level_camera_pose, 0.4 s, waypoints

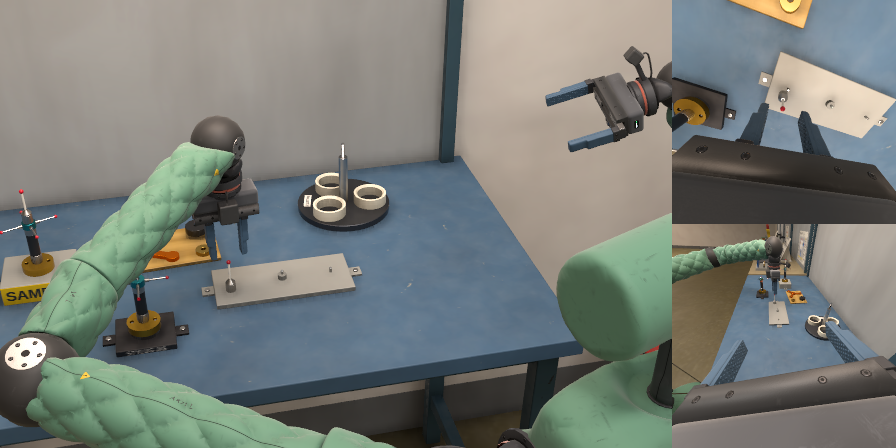R 385 721 1438, -96 28 -9, -16 -26 95, 110. L -201 904 1327, 0 100 0, 95 0 32, 42. Camera 1863, -1 54 84, 100 1 0
R596680610404528491484474595110 L450726582500600500595500532042

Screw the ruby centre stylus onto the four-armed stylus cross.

L450744581500600501595499532034
